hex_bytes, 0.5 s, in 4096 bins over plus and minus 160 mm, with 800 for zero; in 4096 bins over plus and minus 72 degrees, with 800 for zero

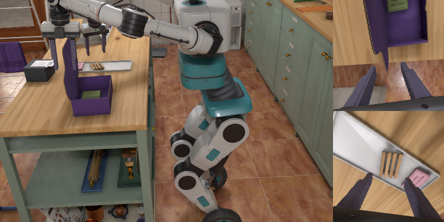R -395 663 1806, -15 94 31, -90 -1 -43, 72. L -402 524 1280, -7 100 -1, 99 7 9, 56. Base. Camera 762, -2 50 87, 100 4 0

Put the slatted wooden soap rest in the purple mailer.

8B5829B648008008006F5800800800800800800908800800800
